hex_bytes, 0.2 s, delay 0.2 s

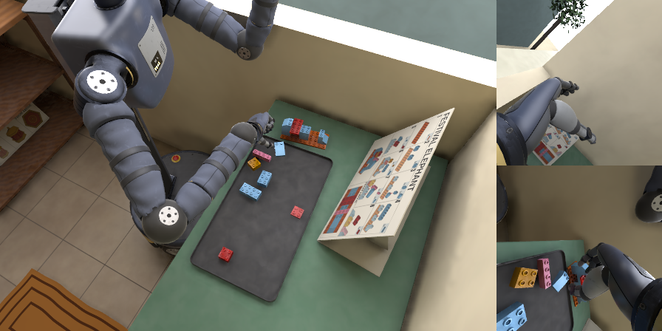R 16 913 669, 52 85 10, -19 0 98, 27, tips 15 17 124, 15 75 125, 7 44 74, -10 40 66, -22 39 60. L 184 426 716, 16 1 -99, -99 -5 -16, 96, tips 15 12 123, 21 -106 124, 4 -106 125, -13 -107 122, -28 -104 102. Camera 1785, -5 85 53, 100 5 0

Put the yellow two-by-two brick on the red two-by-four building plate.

90A7637B471780C687B82800800800800800800800800800800800800800800800800800801800800800000800800800800800800800800800800800800800800800
